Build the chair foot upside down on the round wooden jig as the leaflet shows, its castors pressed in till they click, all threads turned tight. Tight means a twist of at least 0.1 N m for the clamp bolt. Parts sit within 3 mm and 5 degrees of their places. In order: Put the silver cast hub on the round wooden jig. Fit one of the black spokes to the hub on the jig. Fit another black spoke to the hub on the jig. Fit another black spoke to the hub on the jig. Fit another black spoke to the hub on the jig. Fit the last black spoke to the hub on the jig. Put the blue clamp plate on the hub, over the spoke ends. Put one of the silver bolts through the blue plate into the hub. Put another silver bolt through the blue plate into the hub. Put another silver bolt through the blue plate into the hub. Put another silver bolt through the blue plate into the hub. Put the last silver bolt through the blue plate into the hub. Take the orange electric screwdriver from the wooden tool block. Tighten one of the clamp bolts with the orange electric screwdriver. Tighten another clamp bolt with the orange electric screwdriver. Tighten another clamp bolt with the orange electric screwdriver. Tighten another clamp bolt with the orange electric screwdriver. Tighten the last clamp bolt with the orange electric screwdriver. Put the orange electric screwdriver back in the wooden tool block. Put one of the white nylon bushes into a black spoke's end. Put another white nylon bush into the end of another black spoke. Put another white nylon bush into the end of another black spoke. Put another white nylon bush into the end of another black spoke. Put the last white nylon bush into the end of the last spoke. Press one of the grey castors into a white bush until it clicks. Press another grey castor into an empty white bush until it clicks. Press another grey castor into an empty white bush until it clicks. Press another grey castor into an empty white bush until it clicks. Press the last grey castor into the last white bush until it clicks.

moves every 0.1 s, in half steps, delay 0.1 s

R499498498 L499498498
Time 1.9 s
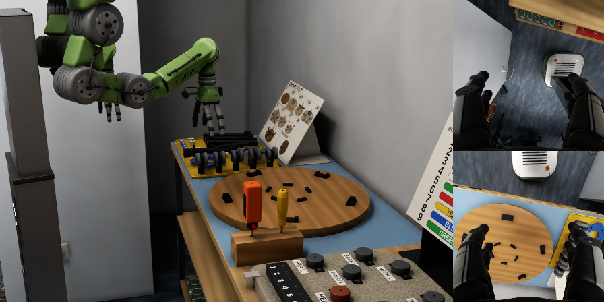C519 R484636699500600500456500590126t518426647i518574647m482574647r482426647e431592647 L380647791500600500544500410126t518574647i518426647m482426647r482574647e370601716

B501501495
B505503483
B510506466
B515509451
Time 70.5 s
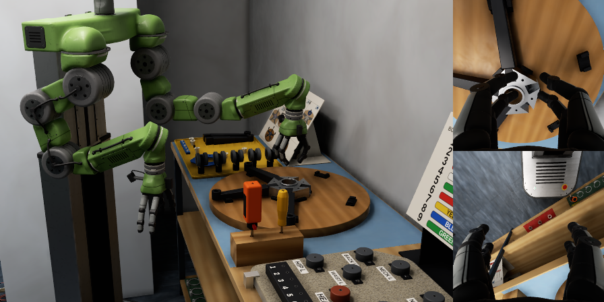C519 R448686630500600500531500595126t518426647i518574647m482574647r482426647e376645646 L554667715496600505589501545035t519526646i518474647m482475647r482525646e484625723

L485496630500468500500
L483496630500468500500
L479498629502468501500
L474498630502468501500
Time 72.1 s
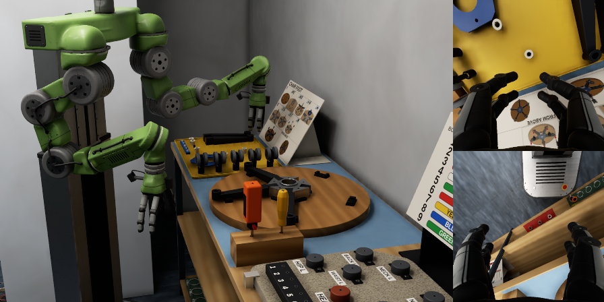C519 R448686630500600500531500595126t518426647i518574647m482574647r482426647e376645646 L525670824493600499514501599035t519526646i518474647m482475647r482525646e474620771

L432518608502468499500
L431524604504468501500
L432528596504470501500r500501500
L438534581502474499500e479508550
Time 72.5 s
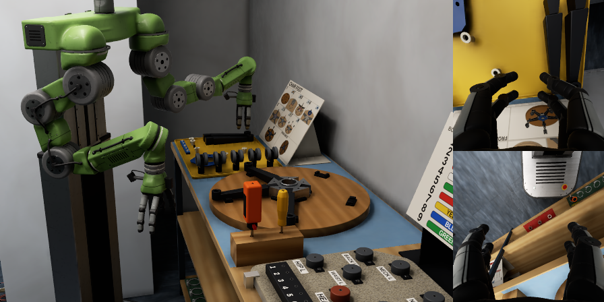C519 R448686630500600500531500595126t518426647i518574647m482574647r482426647e376645646 L511675847493600498490501599035t519526646i518474647m482475647r482525646e471619784

Re501502498 L448538565502478499500e481512541
L467540541504486499500
L484536521504492499500
L495524505
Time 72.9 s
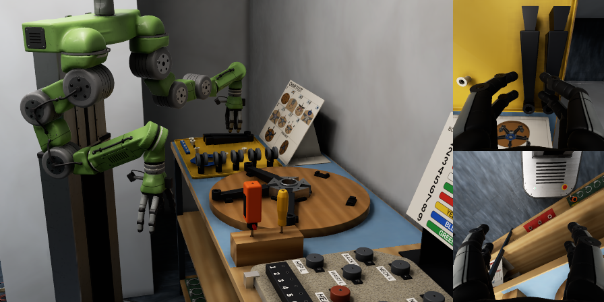C519 R448686630500600500531501595126t518426647i518574647m482574647r482426647e376645646 L502684860494600498476501597035t519526646i518474647m482475647r482526646e467621794

hold
hold
hold
hold
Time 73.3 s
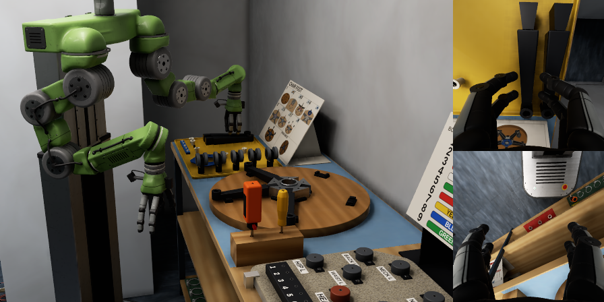C519 R448686630500600500531501595126t518426647i518574647m482574647r482426647e376645646 L502685860494600499475500597035t519526646i518474647m482475647r482526646e467622794

hold
L499498496
hold
hold
hold
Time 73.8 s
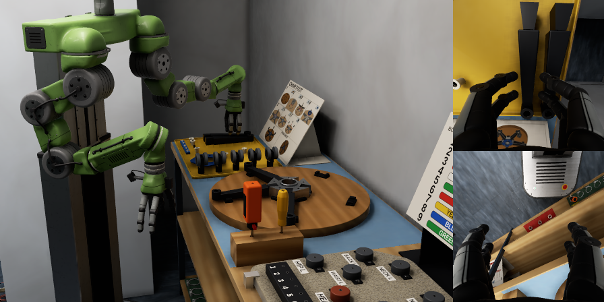C519 R448686630500600499531501595126t518426647i518574647m482574647r482426647e376645646 L502685860494600499476500597035t519526646i518474647m482475647r482526646e467622794

L502514494498504499500
L502532492498508501500
L500536494498506501500
L499528496
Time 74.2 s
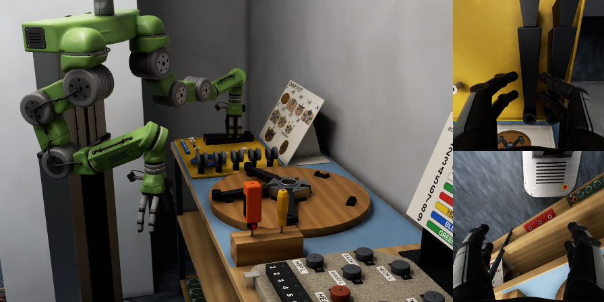C519 R448686630500600500531501595126t518426647i518574647m482574647r482426647e376645646 L502690859494600498479501598035t519526646i518474647m482475647r482526646e467623794

L499514498
L499504498
L500498494
L501498490
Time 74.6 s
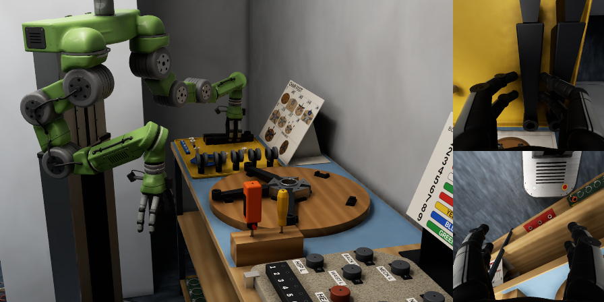C519 R448686630500600500531501595126t518426647i518574647m482574647r482426647e376645646 L502693859494600497479501598035t519526646i518474647m482475647r482526646e467625794

L501498488
L501500488
hold
L499498496
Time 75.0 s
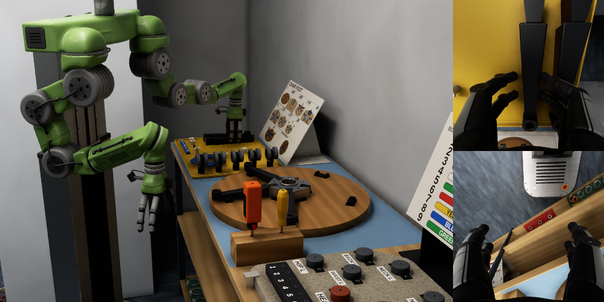C519 R448686630500600499531501595126t518426647i518574647m482574647r482426647e376645646 L503693857494600498479501598036t519527647i518474647m482475647r482526646e467626792

L498496501500496500500t500498500
L497494505500492500500
L497494503
hold
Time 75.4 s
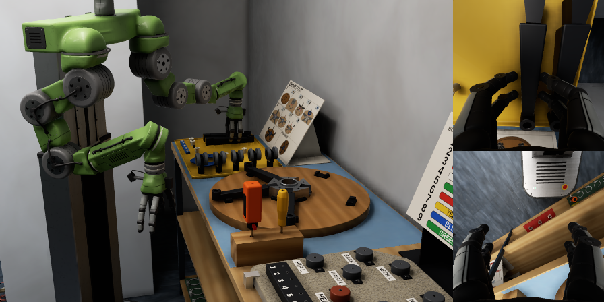C519 R448686630500600499531501595126t518426647i518574647m482574647r482426647e376645646 L502693858494600497476501597035t519525647i518474647m482475647r482526646e467625793

Lt500501500
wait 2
L496498499501504498500
L496500499501506498500
L496500499502504501500
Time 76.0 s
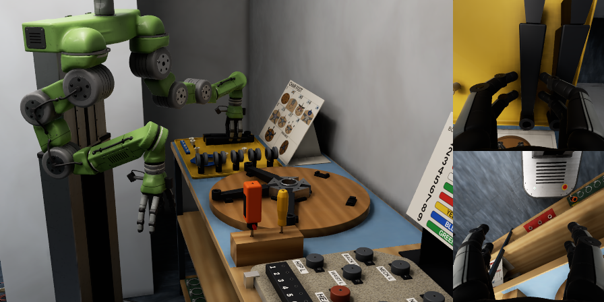C519 R448686630500600499531501595126t518426647i518574647m482574647r482426647e376645646 L502692858494600497477501597035t519526647i518474647m482475647r482526646e467625793

hold
hold
L499500498t500497500i500503500m500503500r500498500
L499502498t500495500i500505500m500505500r500492500
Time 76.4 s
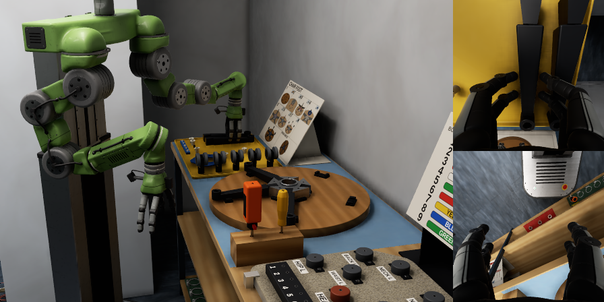C519 R448686630500600499531501595126t518426647i518574647m482574647r482426647e376645646 L502693858494600498479500598035t519526647i518474647m482475647r482526646e467626792

Lt500495500i500505500m500505500r500496500
Lt500495500i500505500m500505500r500495500
Lt500500499i500501500m500505500r500495500
Lt500498499i500502499m500501499r500499500
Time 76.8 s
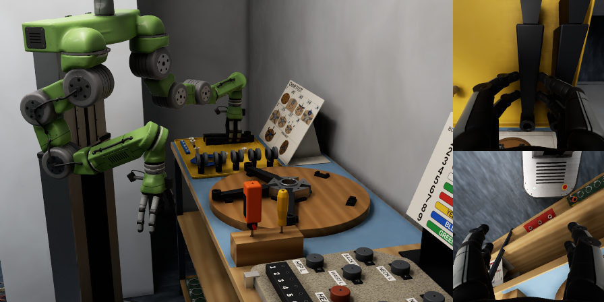C519 R448686630500600499531501595126t518426647i518574647m482574647r482426647e376645646 L502693858494600498479500598028t519522647i518478647m482479647r482521647e467626792

Lt500486495i500519493m500517493r500484494
Lt500475490i500534483m500533484r500468484
L498498499t500468484i500543474m500542475r500458475
hold
Lr500460476
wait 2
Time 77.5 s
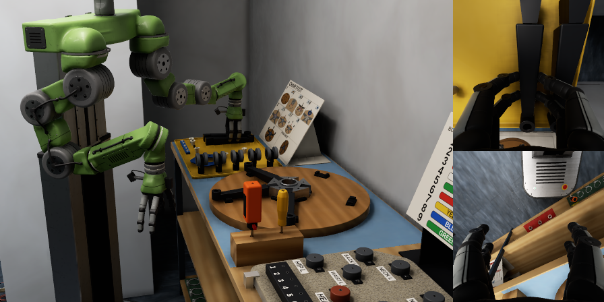C519 R448686630500600499531501595126t518426647i518574647m482574647r482426647e376645646 L502693858494600498479500598024t519520646i518480646m482481646r482518646e467626792

hold
hold
L497496497
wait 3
L498476499
L498454499
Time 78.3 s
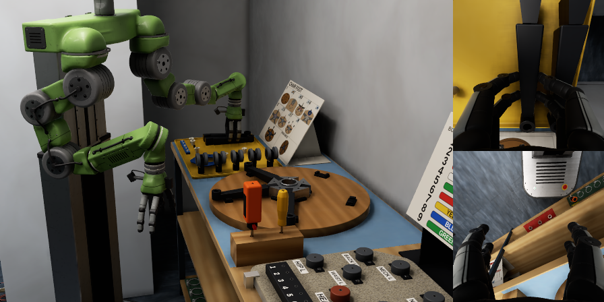C519 R448686630500600499531501595126t518426647i518574647m482574647r482426647e376645646 L502693858494600498479500598024t519520646i518480646m482481646r482518646e466626792

L501430498
L499414496
L502392494
L505380489498498499500
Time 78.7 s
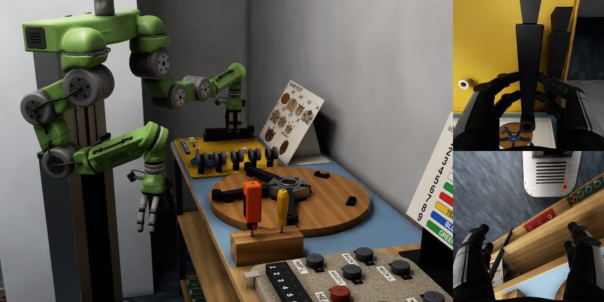C519 R448686630500600499531501595126t518426647i518574647m482574647r482426647e376645646 L502680858494600499479500598024t519520646i518480646m482481646r482518646e466621792

L509384480498494499500
L513402472498494501500
Re500498500 L517428465498492501500e511466488
L523454459499490502500e511484482
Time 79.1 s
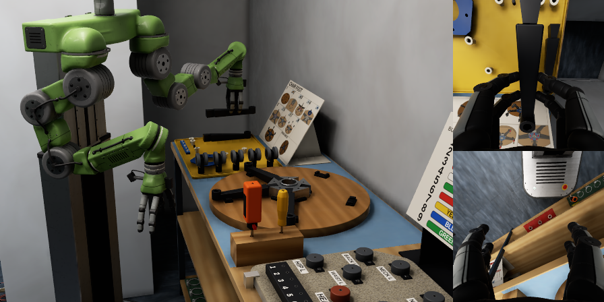C519 R448686630500600499531501595126t518426647i518574647m482574647r482426647e376645646 L504657854495600498476500597024t519520646i518480646m482481646r482518646e467608790

L530490448499488502500e511500472
L538514435498486499500
L546530419498486499500
L554530405498486499500
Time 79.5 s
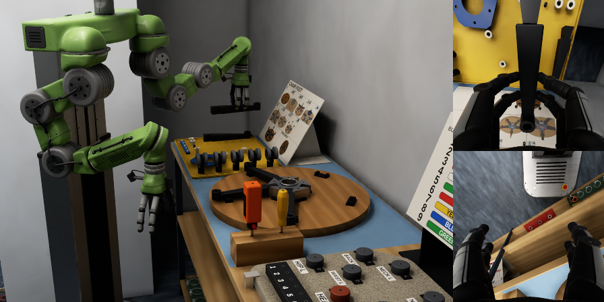C519 R448686630500600499531501595126t518426647i518574647m482574647r482426647e376645646 L510654843495600498467500594024t519520646i518480646m482481646r482518646e469608784

L559520391
L561506386e515514442
L561488384499508502500e519506445
L559476383499516502500e520494447
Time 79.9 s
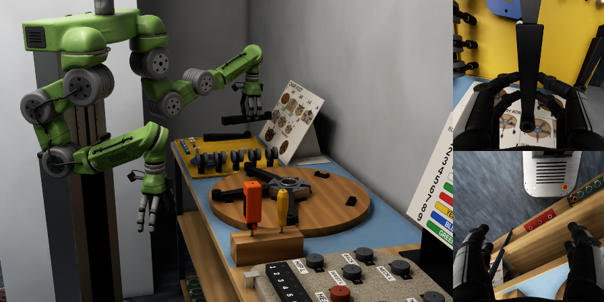C519 R448686630500600499531501595126t518426647i518574647m482574647r482426647e376645646 L523659821495600498461500592024t519520646i518480646m482481646r482518646e471612771

L559468385498520499500e519488451
L557470385498520499500e522488454
L559478385498520499500e526494455
L562488382498518499500e530496456
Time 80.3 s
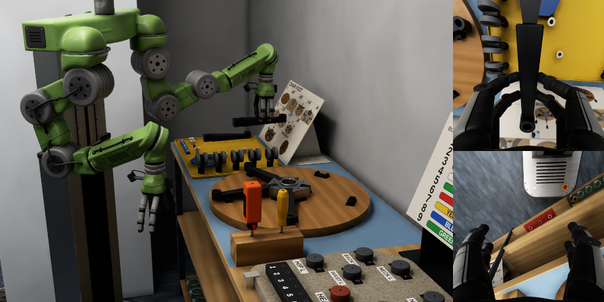C519 R448686630500600499531501595126t518426647i518574647m482574647r482426647e376645646 L535654796494600499473500596024t519520646i518480646m482481646r482518646e474611759

L564498382498512499500e534494457
L563506384e536496458
L565508385498492499500e542494459
L567504387498480499500e546488460
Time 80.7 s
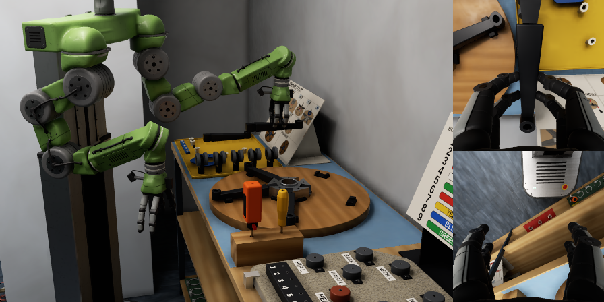C519 R448686630500600499531501595126t518426647i518574647m482574647r482426647e376645646 L549653771494600499482500598024t519520646i518480646m482481646r482518646e481611750

L568494390500468500500e552484460
L568484392501458498500e554478460
L563476403499452498500e551476464
Re502498501 L558472414499450498500e550480468
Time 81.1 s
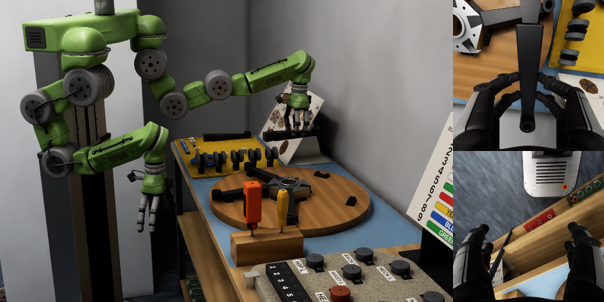C519 R448686630500600499531501595126t518426647i518574647m482574647r482426647e376645646 L563653747494600498461499592024t519520646i518480646m482481646r482518646e492607740

Re502496501 L547484430499454498500e543488472
L537502446499462498500
L528532458501470498500
L523558467501474498500
